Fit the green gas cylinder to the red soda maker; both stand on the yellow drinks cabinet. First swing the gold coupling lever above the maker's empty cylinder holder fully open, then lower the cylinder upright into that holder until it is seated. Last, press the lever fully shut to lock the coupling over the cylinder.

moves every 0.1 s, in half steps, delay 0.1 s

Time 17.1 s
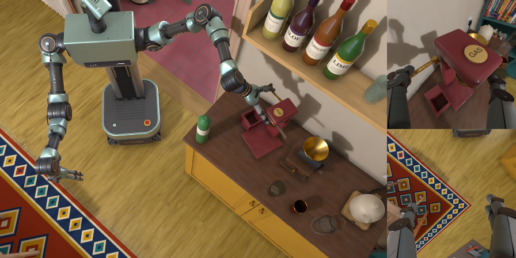C568 R357884336500600500600500510126t500425646i512574647m488574647e350852411 L591803400577563486482501402126t500575645i512425645m488415641e524767484

L495476489t500499500i500511501m500516506
L496456486t500509497i500513500
L494438490i500512500m500511501
L495428496497496499500i500511500m500512500
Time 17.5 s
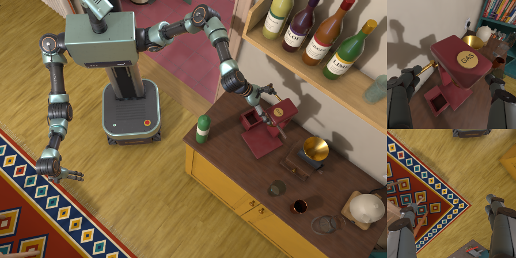C568 R357884336500600500600500510126t500425646i512574647m488574647e350852411 L591797397576563486481501402124t500576644i512439647m488431647e521763482

L500432504494484499500i500505500m500512500
L508448512490472499500i500504500m500511500
L512474519488466500500t500479506i500509500m500506501
L512490523488464500500t500489503i500502500m500501500
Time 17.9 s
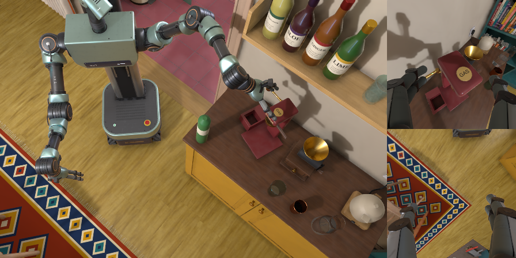C568 R357884336500600500600500510126t500425646i512574647m488574647e350852411 L592785398578562494495496400118t500581642i512447647m488445647e514759475

L513502527488464500500t500484502m500502499
L513506527488464500500t500488499i500497500
L511506529488462500500t500487500
L508508528488462500500t500491501i500506500m500507500
